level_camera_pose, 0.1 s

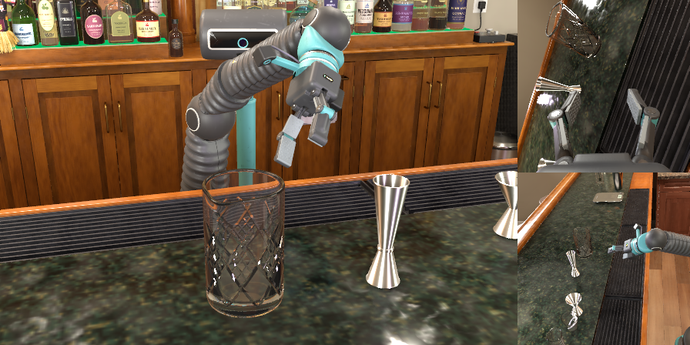R 58 268 781, -22 59 -78, -53 60 60, 72. Camera 1347, 0 36 93, 100 0 0
R514567445478559422447560560072

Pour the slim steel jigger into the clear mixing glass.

R519566438482549415423547543072
